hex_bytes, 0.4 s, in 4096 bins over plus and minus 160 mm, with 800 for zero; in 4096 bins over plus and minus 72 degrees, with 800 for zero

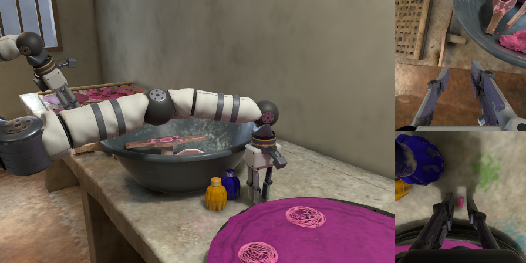R 160 470 871, -1 100 4, 90 -1 44, 25. L -405 270 1095, 23 88 41, 62 19 -76, 40. Camera 498, -1 31 95, 100 2 0

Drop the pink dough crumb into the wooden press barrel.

7F37F7879800800800CB2800800800800800800AB1
